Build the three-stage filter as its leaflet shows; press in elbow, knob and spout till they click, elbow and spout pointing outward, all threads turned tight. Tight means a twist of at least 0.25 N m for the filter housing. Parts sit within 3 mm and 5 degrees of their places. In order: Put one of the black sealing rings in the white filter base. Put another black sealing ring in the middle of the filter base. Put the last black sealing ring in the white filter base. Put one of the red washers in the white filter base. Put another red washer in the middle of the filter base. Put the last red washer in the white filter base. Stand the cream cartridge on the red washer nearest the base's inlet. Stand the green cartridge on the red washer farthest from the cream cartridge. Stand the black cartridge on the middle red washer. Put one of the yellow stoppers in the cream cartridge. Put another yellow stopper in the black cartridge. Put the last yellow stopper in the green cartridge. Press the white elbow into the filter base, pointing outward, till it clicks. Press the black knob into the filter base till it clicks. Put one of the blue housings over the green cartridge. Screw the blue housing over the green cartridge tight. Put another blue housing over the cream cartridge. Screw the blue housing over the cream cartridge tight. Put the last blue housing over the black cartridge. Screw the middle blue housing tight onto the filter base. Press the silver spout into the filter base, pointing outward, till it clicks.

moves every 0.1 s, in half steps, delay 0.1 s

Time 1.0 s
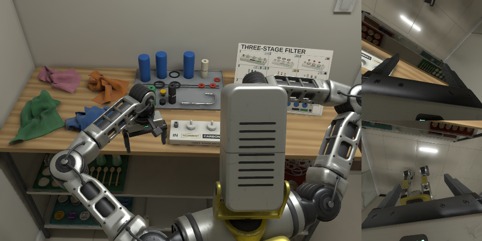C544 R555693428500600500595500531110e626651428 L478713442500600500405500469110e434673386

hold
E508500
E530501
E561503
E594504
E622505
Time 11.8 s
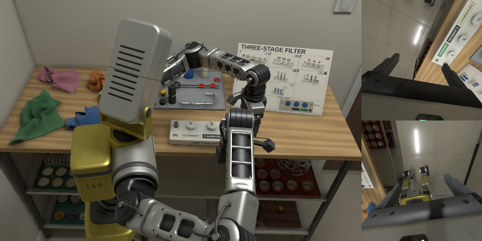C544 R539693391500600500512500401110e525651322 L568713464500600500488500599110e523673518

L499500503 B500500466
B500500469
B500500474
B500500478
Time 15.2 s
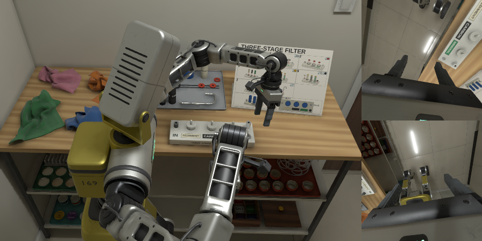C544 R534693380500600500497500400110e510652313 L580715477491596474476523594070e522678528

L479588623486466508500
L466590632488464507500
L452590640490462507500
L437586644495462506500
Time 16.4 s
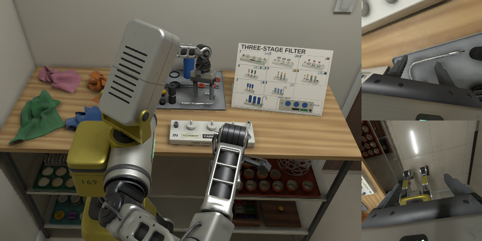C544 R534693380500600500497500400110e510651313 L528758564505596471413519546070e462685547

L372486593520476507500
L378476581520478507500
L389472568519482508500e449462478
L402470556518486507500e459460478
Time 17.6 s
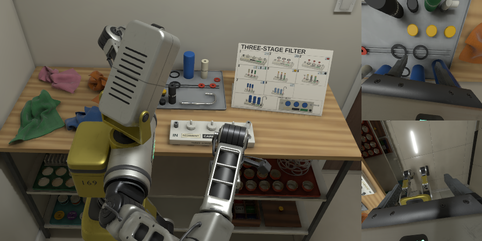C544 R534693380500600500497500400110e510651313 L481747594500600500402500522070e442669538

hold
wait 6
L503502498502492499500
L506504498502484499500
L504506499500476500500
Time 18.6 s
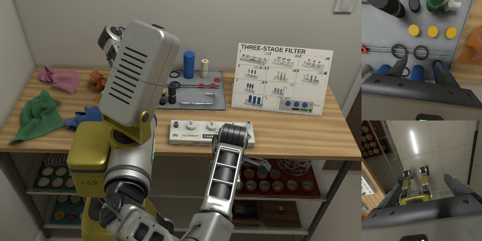C544 R534693380500600500497500400110e510651313 L482747594500600500401500517070e442668538

L506508498500470500500
L504510499500460500500
L504512499500452500500
L503514500500444500500
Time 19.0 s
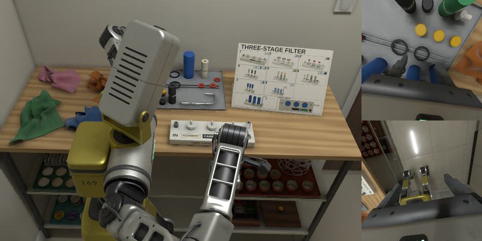C544 R534693380500600500497500400110e510651313 L483749594500600500401500488070e444668539

L502516499499438498500
L500516500499434498500
L502518499500438500500
L503526500500458500500
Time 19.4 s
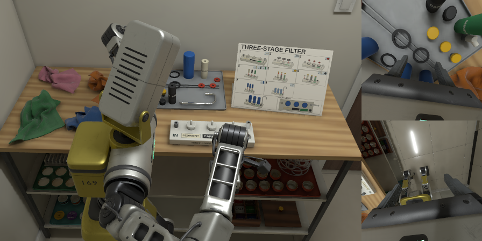C544 R534693380500600500497500400110e510651313 L483753593500600500417500444070e446667540

L502530499500478500500
L498518501
hold
L500500500
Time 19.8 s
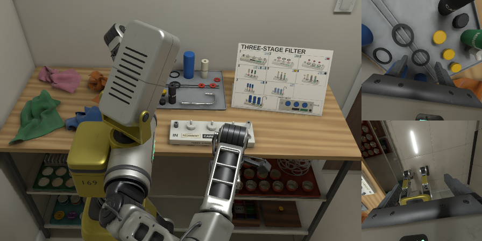C544 R534693380500600500497500400110e510651313 L483757593500600500423500436070e447668541

hold
hold
L500514503500500500496
L501528504
L501538504
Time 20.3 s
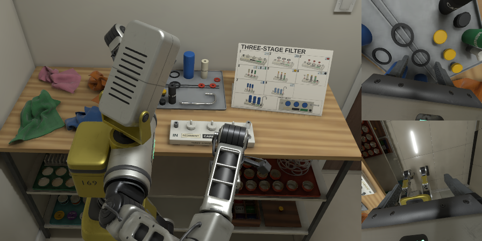C544 R534693380500600500497500400110e510651313 L483760594500600500423500436066e448669541

L500538503
L500532500
L500522500
L500512500
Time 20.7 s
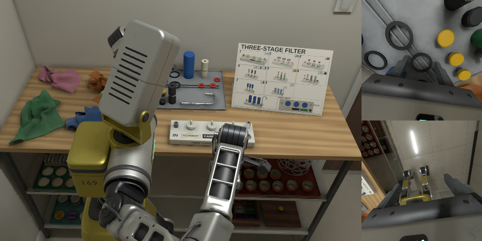C544 R534693380500600500497500400110e510651313 L483767594500600500423500436066e451673543

hold
L498500501
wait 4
L498500501
hold
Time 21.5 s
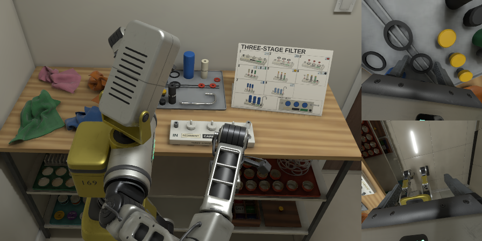C544 R534693380500600500497500400110e510651313 L483767594500600500423500436066e451673543

hold
hold
L500500500500500500480
hold
hold
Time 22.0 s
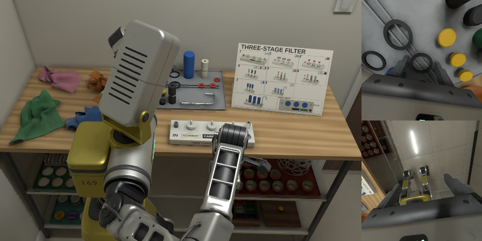C544 R534693380500600500497500400110e510651313 L483767594500600500423500436057e451673543

hold
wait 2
L500482500
L502460499e484486492
L500430497e476474485
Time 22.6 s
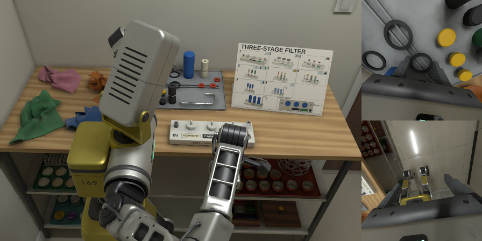C544 R534693380500600500497500400110e510651313 L483764595500600500423500436057e449671542

L504412495500504500500e476466481
L506406485500512500500
L513412470498522501500
L521428454498528501500
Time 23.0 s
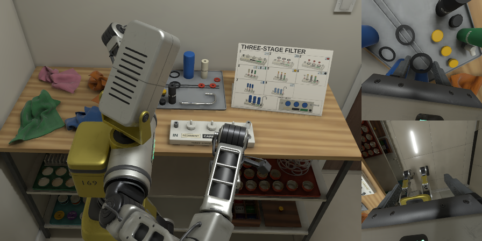C544 R534693380500600500497500400110e510651313 L484746592500600501419501441057e444663537

L529446439500532500500
L535466424500538500500
L540482410498544501500
L546498401497550500500
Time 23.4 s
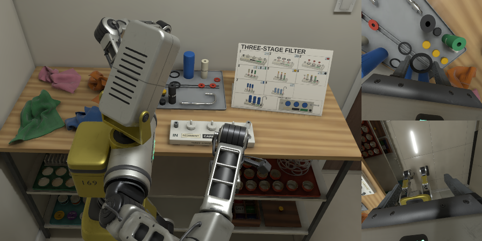C544 R534693380500600500497500400110e510651313 L490736578500600501407500464057e439656532

L548506394497554500500
L550510390499558498500
L551510387500560500500e504506505
L551510387498560501500
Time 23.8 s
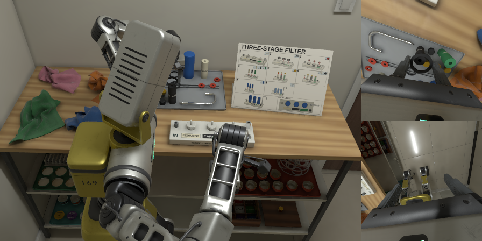C544 R534693380500600500497500400110e510651313 L501737555500600501400500505057e439655531

L550510390497558500500
L550512390497554500500
L550514390500550500500
L548520397500544500500
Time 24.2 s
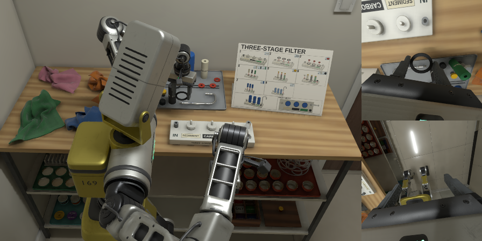C544 R534693380500600500497500400110e510651313 L512739531499600500411499546057e447658536

L544530408497536500500
L531542432497526500500
L519552458500516500500
L508552481500508500500
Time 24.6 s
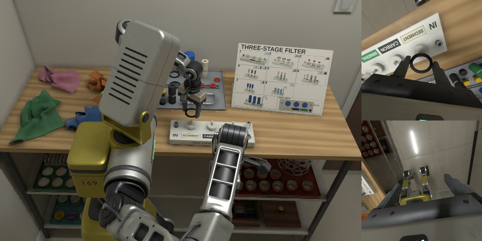C544 R534693380500600500497500400110e510651313 L520746514499600500425499566057e461667544

L501544494
L498524501
L498508501
hold
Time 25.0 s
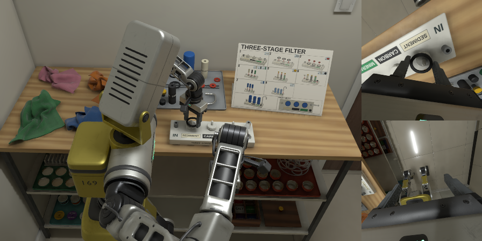C544 R534693380500600500497500400110e510651313 L520754512499600500426499568057e463670545

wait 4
L497498500
L494498499500500497500
L491498502500502497500
L491500502500502497500
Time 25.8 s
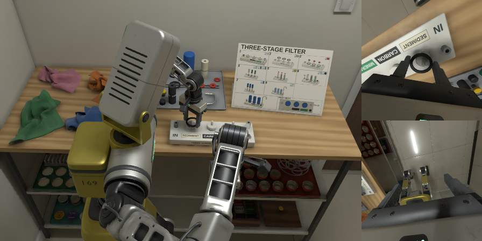C544 R534693380500600500497500400110e510651313 L519754512500600500426500568057e462668544

L494506499
L500510500
L500512500
L500512500
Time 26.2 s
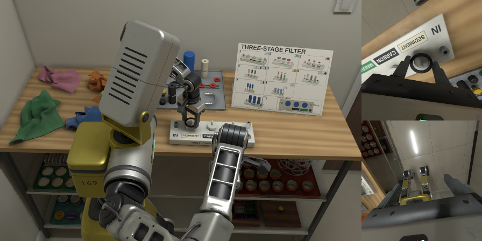C544 R534693380500600500497500400110e510651313 L519755512501600500427501568057e462668544

L500512500
L500512500
L500512500
L500510500
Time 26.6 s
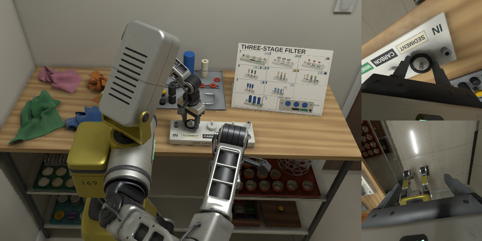C544 R534693380500600500497500400110e510651313 L519758512501600500427501568057e463669545

L500510500
L500512500
L500512500
L500508500
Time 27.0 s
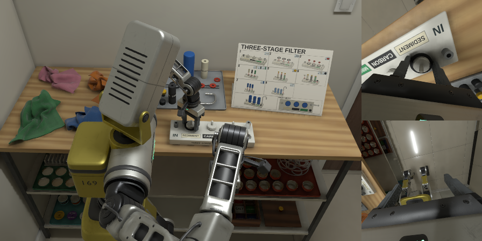C544 R534693380500600500497500400110e510651313 L519760512501600500427501568057e464670545

L500504500
hold
hold
L500500500500500500513
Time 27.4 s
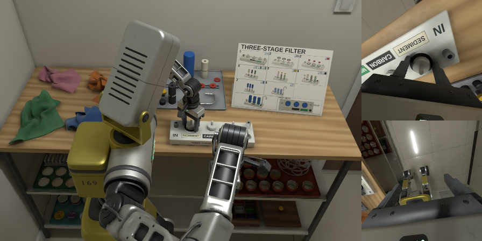C544 R534693380500600500497500400110e510651313 L519761512501600500427501568057e465670545

hold
hold
hold
L500496500
L500480500
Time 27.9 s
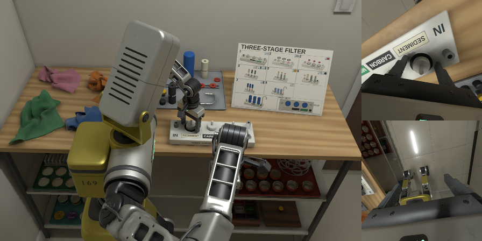C544 R534693380500600500497500400110e510651313 L519761512501600500427501568070e464670545

L500460500
L500434500
L501418504500498500500e460476487
L496424521500494500500
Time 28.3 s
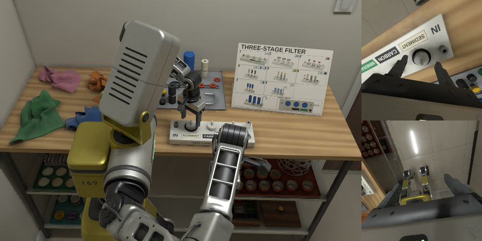C544 R534693380500600500497500400110e510651313 L519748513501600501426501568070e458665543

L491442542500486500500
L487460572502474499500
L482474600503462498500
L478486618504452499500
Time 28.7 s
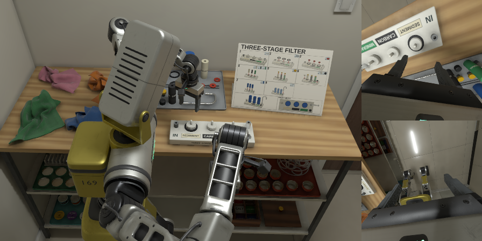C544 R534693380500600500497500400110e510651313 L516738527502600502415501553070e448658537

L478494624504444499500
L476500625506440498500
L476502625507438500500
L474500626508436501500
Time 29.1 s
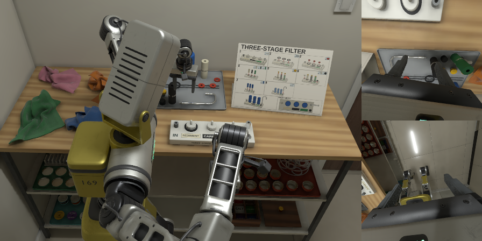C544 R534693380500600500497500400110e510651313 L511737554501600506401500513070e445656535

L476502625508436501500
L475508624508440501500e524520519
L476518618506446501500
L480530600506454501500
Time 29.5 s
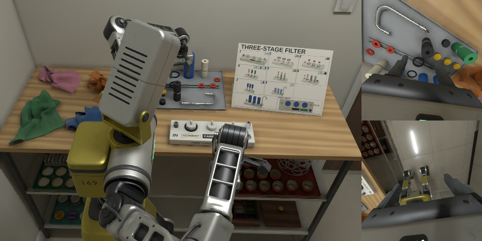C544 R534693380500600500497500400110e510651313 L505739580497599510405500469070e450660538

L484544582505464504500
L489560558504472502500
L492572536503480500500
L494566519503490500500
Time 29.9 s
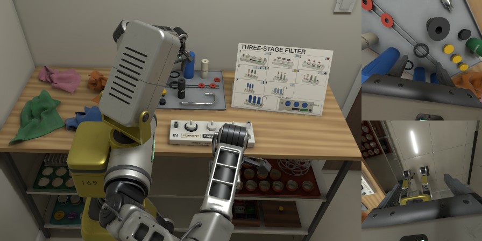C544 R534693380500600500497500400110e510651313 L502751594493599511414500448070e457667543

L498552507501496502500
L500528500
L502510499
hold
